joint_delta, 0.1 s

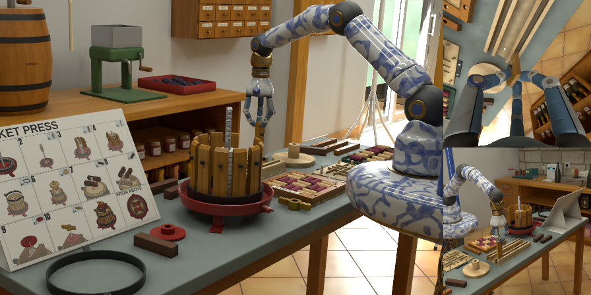R joints 9 46 -2 68 1 66 -7, 629 -97 154, 0 0 -100, 100 -7 0, 15, tips 0 -21 147, 12 7 146, -11 6 147. Torso joints 520. Base. Camera -416 1544 572, 57 -78 -25, -80 -59 4

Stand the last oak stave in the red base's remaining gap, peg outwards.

R500503500514500483499492t500502498i493496497m507496497
